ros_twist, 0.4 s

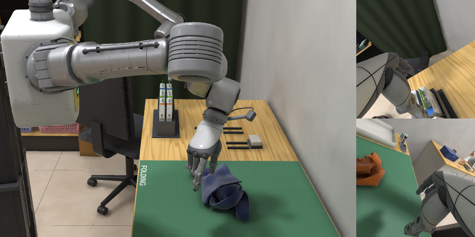R 446 -338 1014, -1 0 -100, -72 -70 1, 53, tips 11 4 134, 16 99 135, 7 47 80, -11 44 71. L 532 481 1010, 5 -4 -100, -15 -99 3, 61, tips 10 3 134, 16 -103 136, 7 -47 76, -11 -44 68. Base. Camera 143 -1241 1636, 22 88 -43, 97 -23 2

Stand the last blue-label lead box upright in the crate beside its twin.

right_twist: {linear: {x: -0.001, y: 0.000, z: 0.000}, angular: {x: 0.00, y: 0.00, z: 0.00}}
right_gripper: {position: 0.053}
right_thumb: {thumb_x: 0.000, thumb_y: 0.000, thumb_z: 0.000}
right_index: {index_x: 0.000, index_y: 0.000, index_z: 0.000}
right_middle: {middle_x: 0.000, middle_y: 0.000, middle_z: 0.000}
right_ring: {ring_x: 0.000, ring_y: 0.000, ring_z: 0.000}
left_twist: {linear: {x: 0.065, y: 0.092, z: 0.147}, angular: {x: 0.00, y: 0.00, z: 0.00}}
left_gripper: {position: 0.073}
left_thumb: {thumb_x: 0.000, thumb_y: 0.010, thumb_z: -0.002}
left_index: {index_x: 0.000, index_y: -0.014, index_z: -0.002}
left_middle: {middle_x: 0.000, middle_y: 0.000, middle_z: 0.005}
left_ring: {ring_x: 0.000, ring_y: 0.000, ring_z: 0.005}
cmd_vel: {linear: {x: 0.000, y: 0.000}, angular: {z: 0.000}}
